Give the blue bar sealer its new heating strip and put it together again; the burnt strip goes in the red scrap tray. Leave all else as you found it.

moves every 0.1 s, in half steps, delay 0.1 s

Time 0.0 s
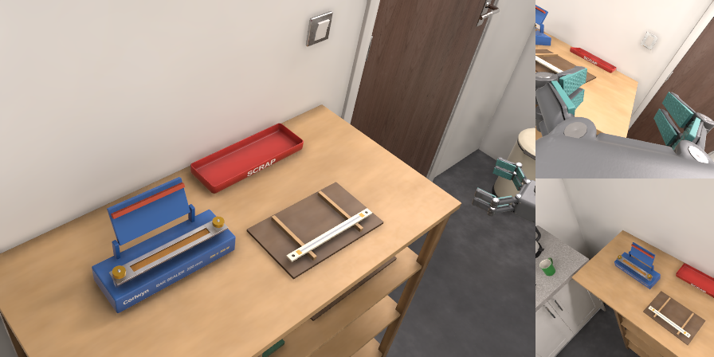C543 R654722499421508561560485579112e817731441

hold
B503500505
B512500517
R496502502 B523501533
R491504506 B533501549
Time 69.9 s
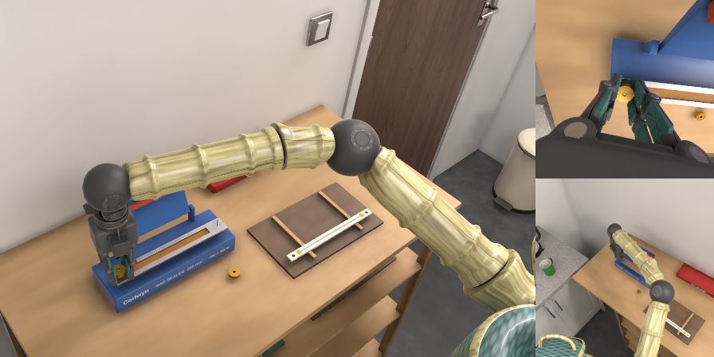C543 R446737429500600500582500557023e559679469

R498498499500394500500e495526511
R498498499500392500500
R498498499500408500500e496520509
R498498499502436501500
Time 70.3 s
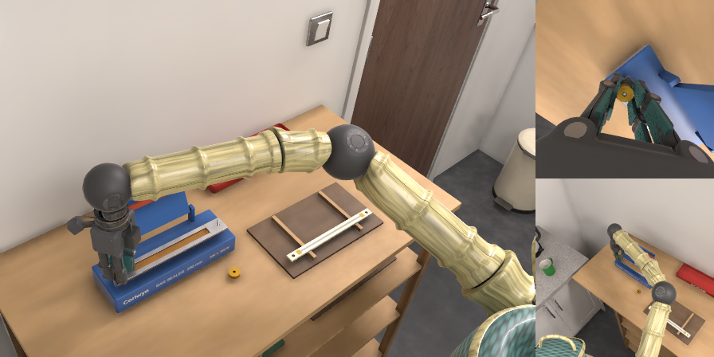C543 R446737429500600500517500599023e558684472

R501498498502464501500
R501494498500484500500
R500490500
R500492500
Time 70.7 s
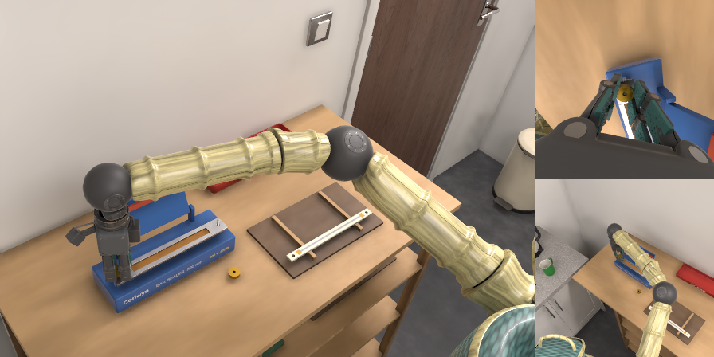C543 R446736428500600500484500599023e558686473

hold
hold
R500492500
R501484498
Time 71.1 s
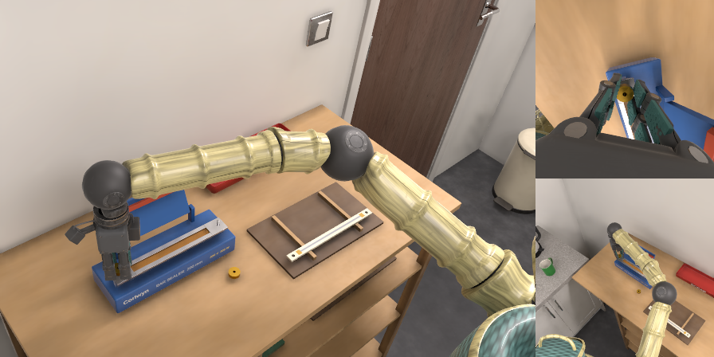C543 R446735429500600500484500599023e558685472

R501476498
R502474497500504500500e501494496
R515478486500518500500e506490502
R530488472500536500500
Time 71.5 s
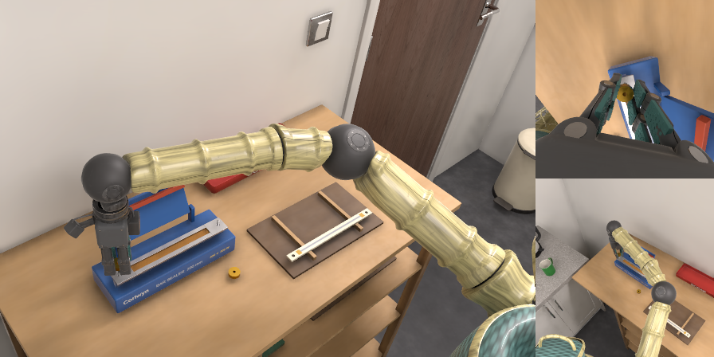C543 R446731428500600500487500599023e558684471

R545502458500558500500
R552520451500574500500e527472514
R546548457498582499500e521482515
R537570465497588500500e513490512
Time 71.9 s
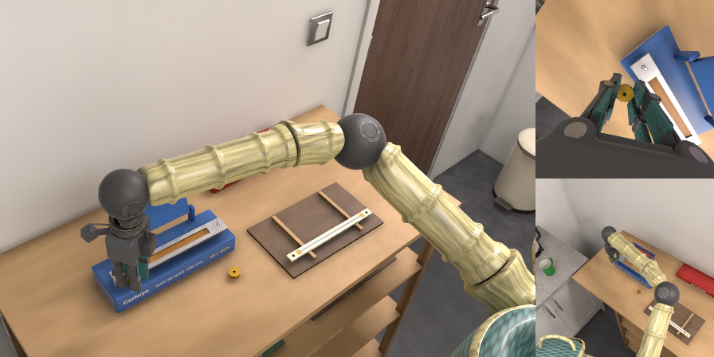C543 R456733419499600501532500595023e563678474

R527582475497588500500e507496507
R521588481498584499500e502500501
R515574486498568499500e498502499
R511560488500550500500e497504498
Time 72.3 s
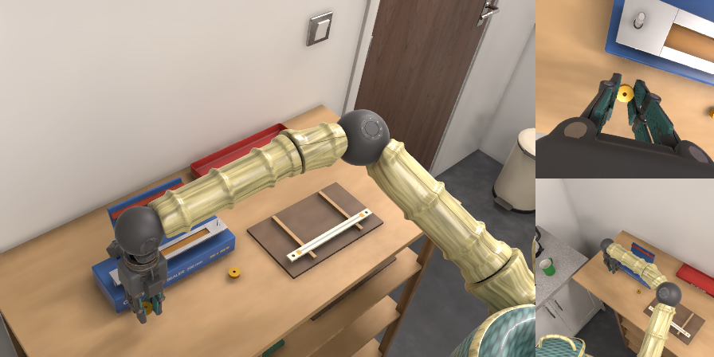C543 R462751414500600500582500558023e565677475

R506536495499528502500
R504520498500512500500
R500508500500504500500
hold
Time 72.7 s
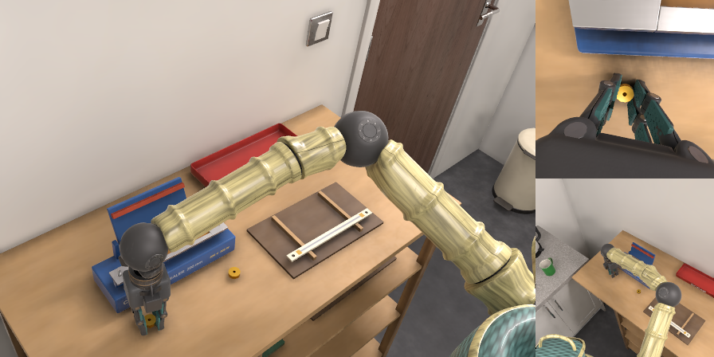C543 R463758413500600500591500541023e564677475

hold
R500502500500500500519
hold
hold
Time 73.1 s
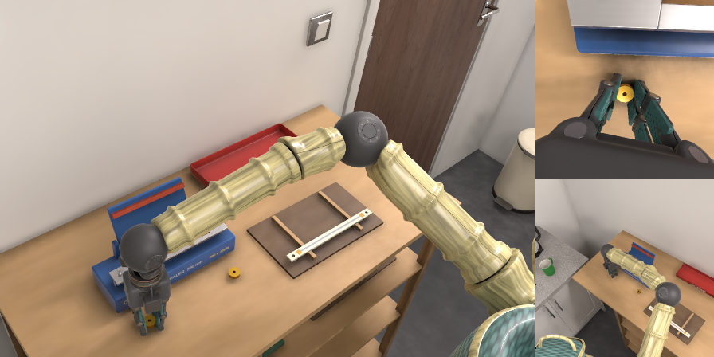C543 R463758413500600500591500541026e564677475

hold
R500498500
hold
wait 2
R500486500499504502500
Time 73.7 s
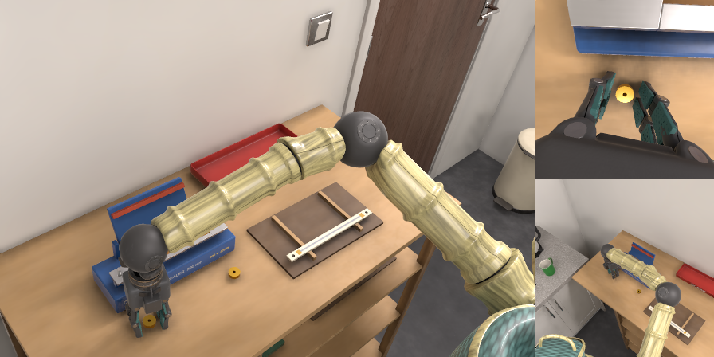C543 R463759413500600500591500541042e564677475

R500472500499512502500
R502460501495530504500
R502454501490552507500e524470508
R501450506484576508500e533462512
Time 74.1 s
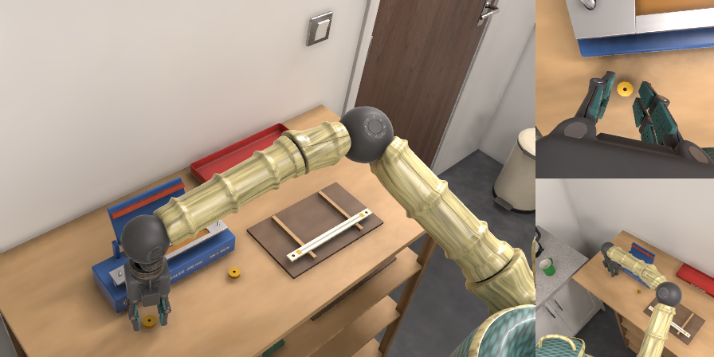C543 R463752413497600498597503526042e566674475

R501450506481592509512e540454509
R501450506478600506500e544452507
R501448506474602506500e546450504
R501450508470600503500e548450505
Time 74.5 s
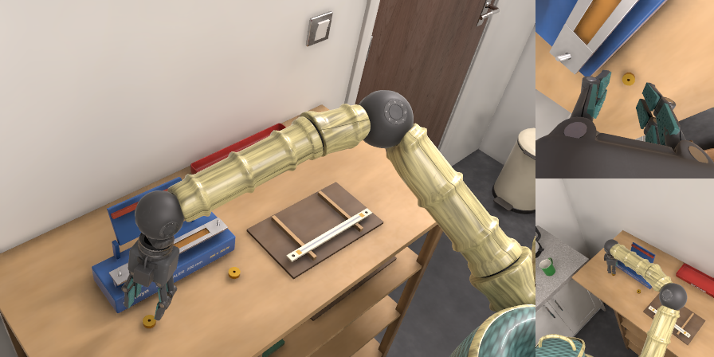C543 R463742415487598489590507457054e574665477

R503450510467598501500e549452503
R502454514464598499500e549454503
R504460518461598496500e549458503
R506466529459596492500e551462507
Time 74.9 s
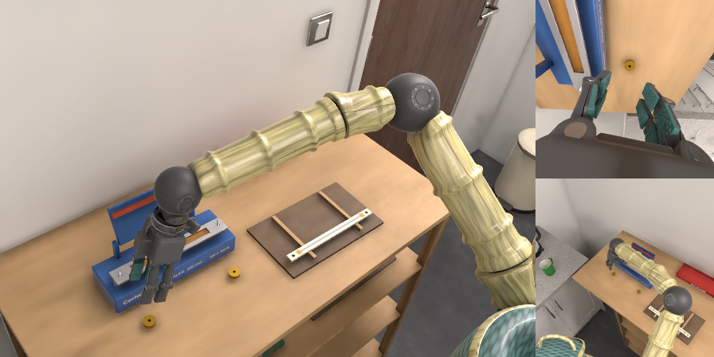C543 R463732417475594479538490408054e585654477

R509474536455594490500e552468510
R510478541452592488500
R510482544449590485500
R509486546447590484500
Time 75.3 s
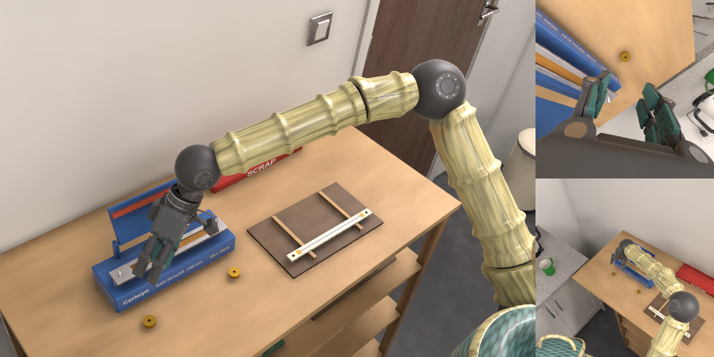C543 R465726425464588470469458414054e596647479

R509488546444588482500e546482515
R512488545442586481500e543488519
R511490547442580478500
R510494544440576477500
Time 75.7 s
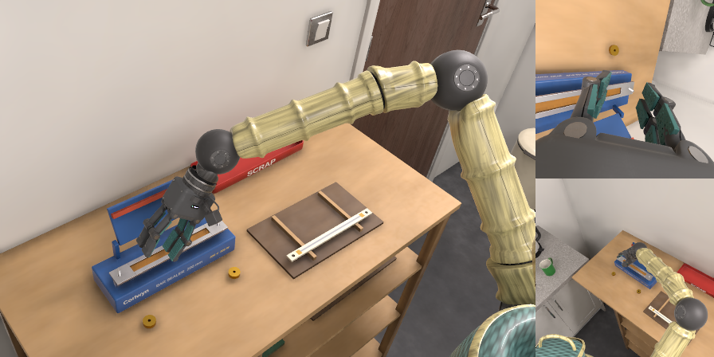C543 R467724435454580462423442473054e605643482

R508498543439572476500
R509510539437570474500
R507520535435568473500
R504528525438562473500
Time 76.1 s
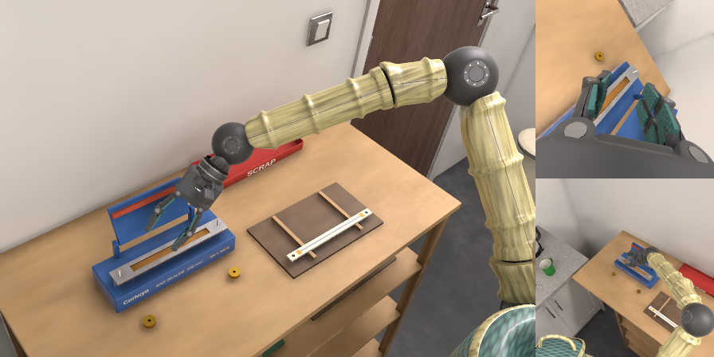C543 R469724444445570455417463542054e612642486

R503534517441552475500
R500534510458538482500
R502530504475522490500
R501516496489510495500
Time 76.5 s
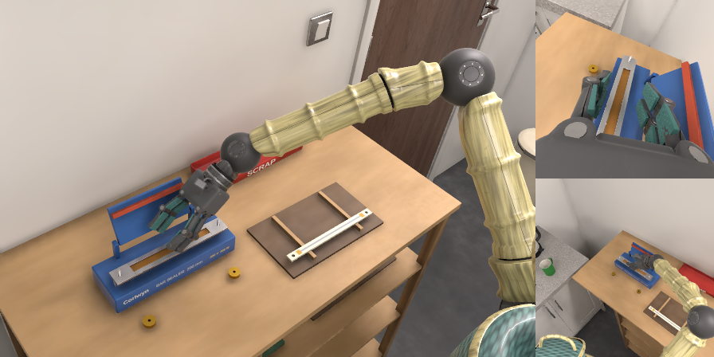C543 R469731448439562450435497576054e614646491

R500506497
hold
hold
hold
hold
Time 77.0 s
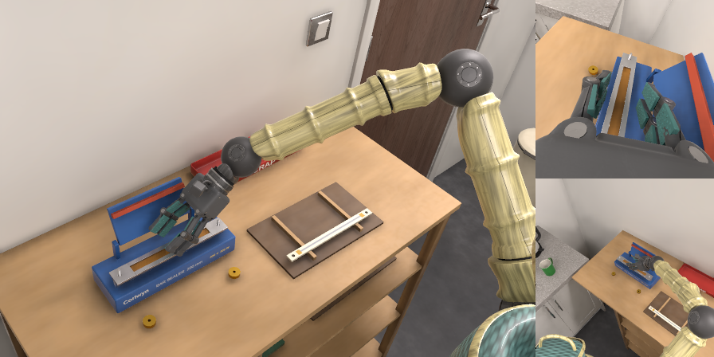C543 R469733448439562450437500578054e613647492

hold
R500506500e500510510
R501514498e499512512
R500518500
R498518499
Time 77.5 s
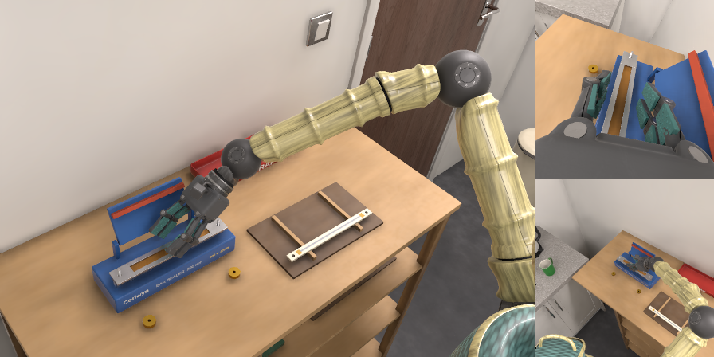C543 R469735448439562450437500578054e613649493

R500516497
R501514498
R502510501
hold
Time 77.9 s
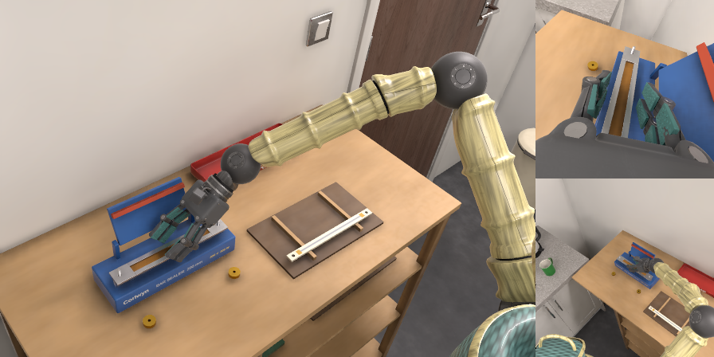C543 R469738448439562450437500578054e612650495

hold
R500500497500500500472
hold
hold
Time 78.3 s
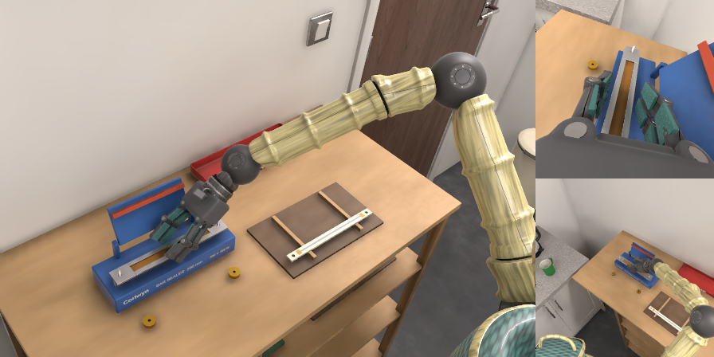C543 R469738448439562450437500578042e612651495

R500500500
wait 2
R500492500
R500480500
R501466498
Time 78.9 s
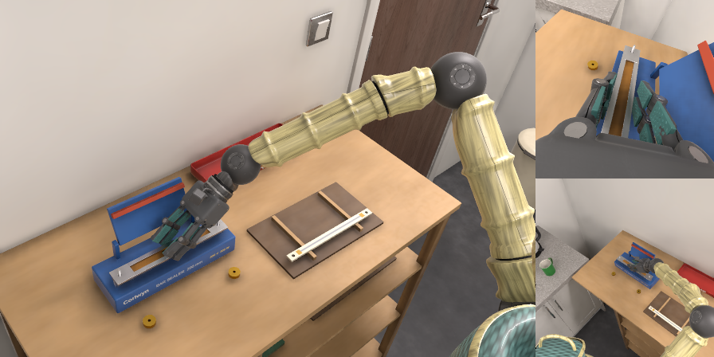C543 R469738448439562450437500578037e612650495

R503458500
R516456509
R532460521
R556468538
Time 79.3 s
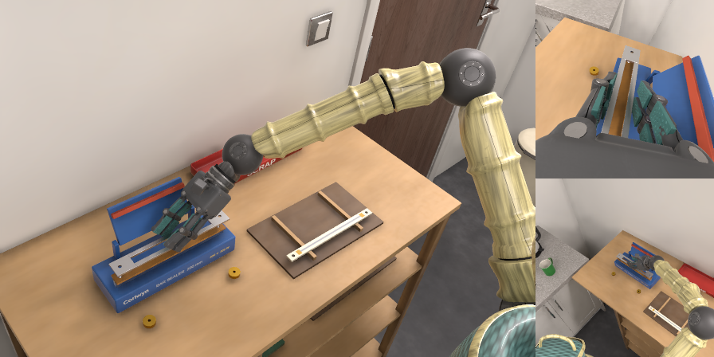C543 R471730448439562450437500578037e615646492

R575484549
R585494556e590504535
R590498560
R592500561
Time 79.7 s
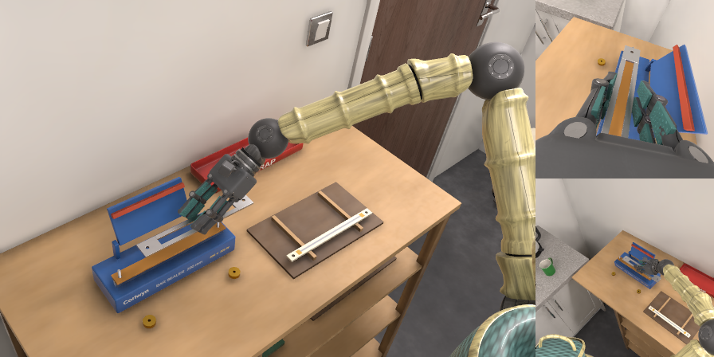C543 R485726458438561450437500578037e632644497

R592500561
R592502561
R593504562e597516523
R594506560e598522521
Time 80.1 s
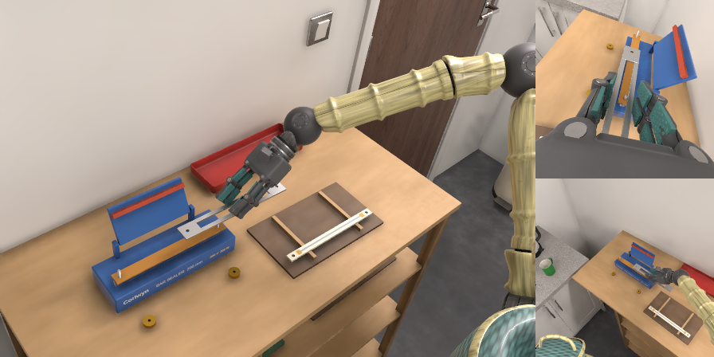C543 R504726472438561450437500578037e652646503

R590506560
R588512559
R587520557
R580540553
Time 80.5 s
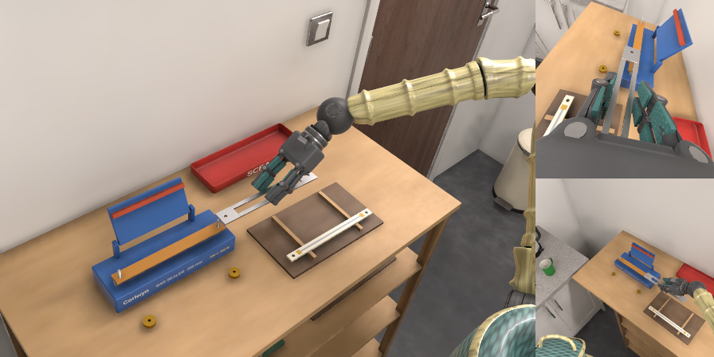C543 R524727485438561450437500578037e673651507

R573558550e567546523
R562566544e556550525
R555564537502500501500e545544520
R539552525e529532514
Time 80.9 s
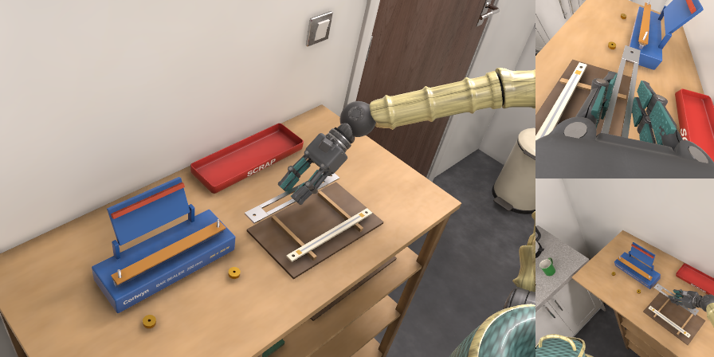C543 R540738496438561450437500578037e688661512

R522538514e513520509
R506522505e500508503
R500508500e497502500
R501500498e498498499
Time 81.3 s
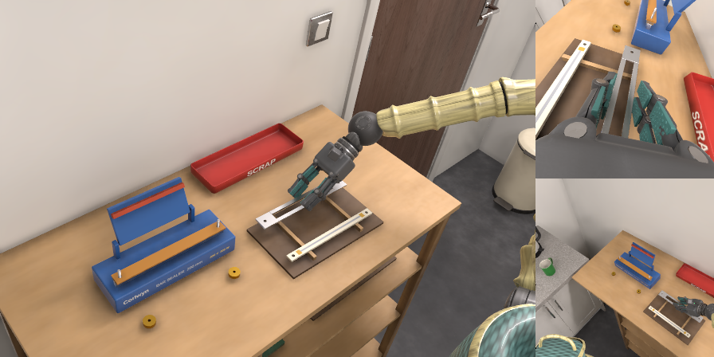C543 R546747500438561450437499578037e692666514

R501500498
hold
hold
hold
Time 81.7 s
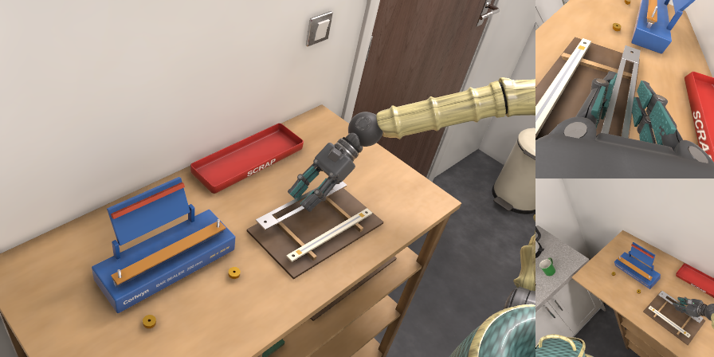C543 R546747500438561451437499578037e692666514

hold
hold
R498498499
hold
hold
R500498497
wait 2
R500506497500500497500
R501514496
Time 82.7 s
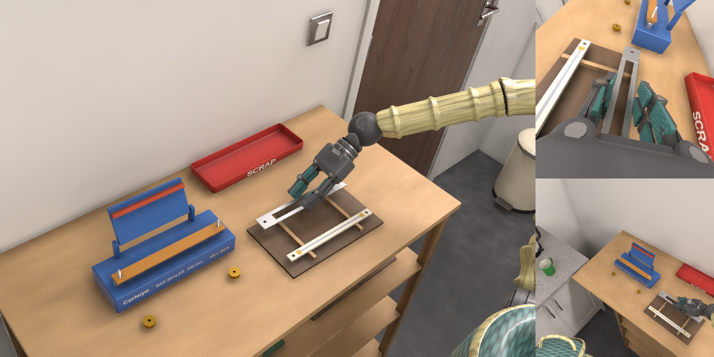C543 R546747500438561450437499578037e692666514

R499518494
R501520496
R501516498
R500512500
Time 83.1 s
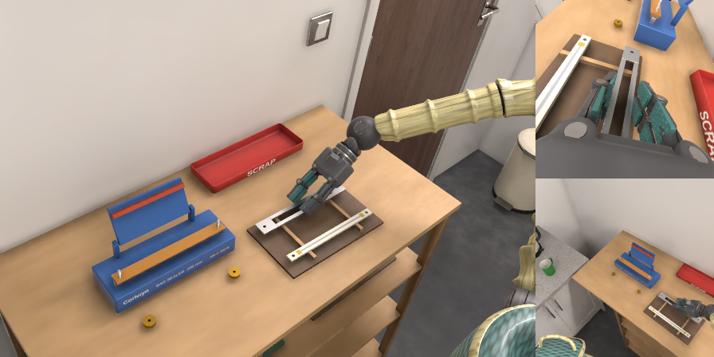C543 R546751499439561450437500578037e690666514

R498506499
R498506499
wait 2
R498506499500500500513
hold
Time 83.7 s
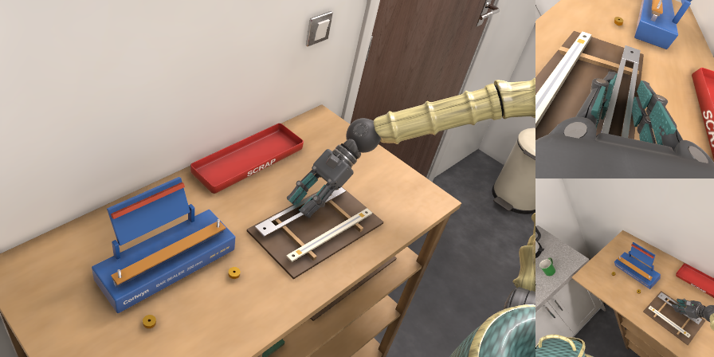C543 R546752499439561450437500578037e690667515

hold
hold
hold
hold
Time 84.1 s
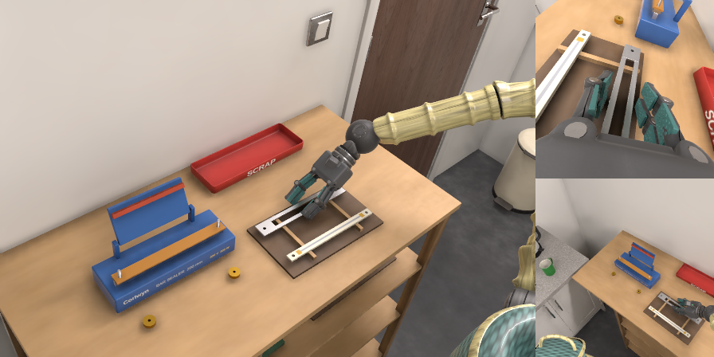C543 R546753499439561450437500578050e690667515

hold
R500484497
R498468496e504488491
R484454488e494478488
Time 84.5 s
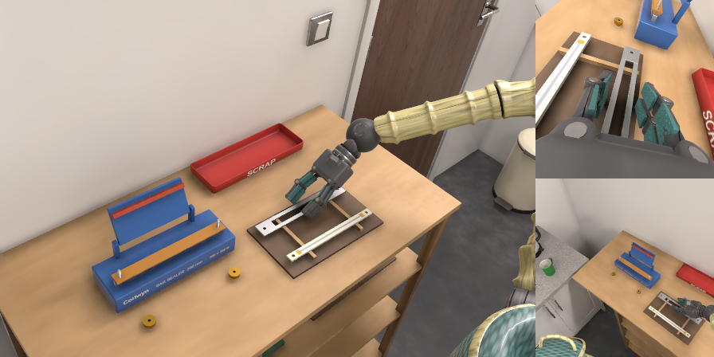C543 R546751499439561450437500578050e690667515

R469448478e478470486
R445450463e453462486
R427456450500500500494e433462487
R416462445e421462487
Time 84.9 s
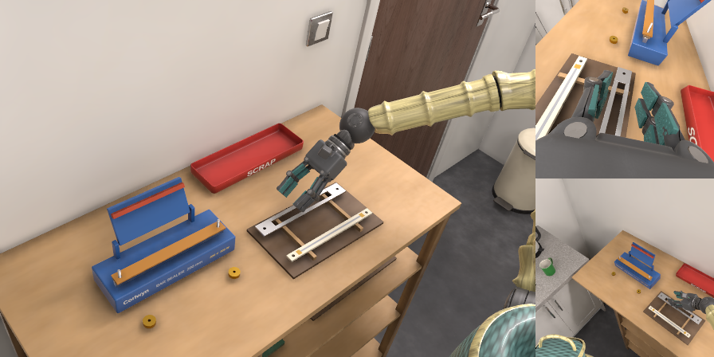C543 R537740493439562450437500578050e685660512

R413462443500500500500e419466486
R413462443e417468485
R412464441e417470482
R410466440
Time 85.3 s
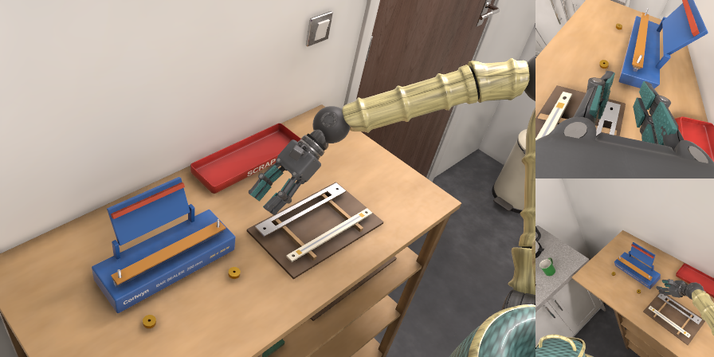C543 R519733481440562450437501577044e668652508

R413470440
R410474440
R410482440
R408490439e410494477
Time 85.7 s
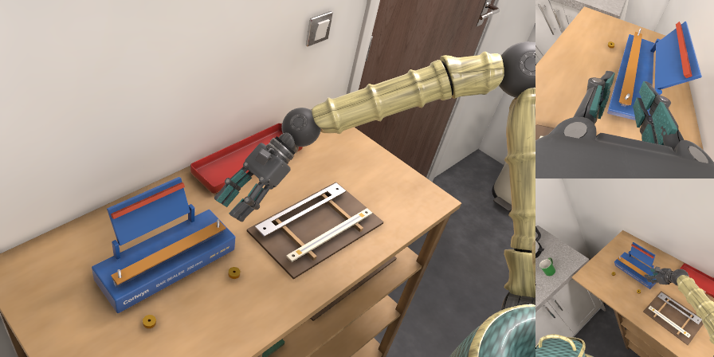C543 R500727468440562450437500577044e648645502

R407496441
R407502441
R409506442
R423514450
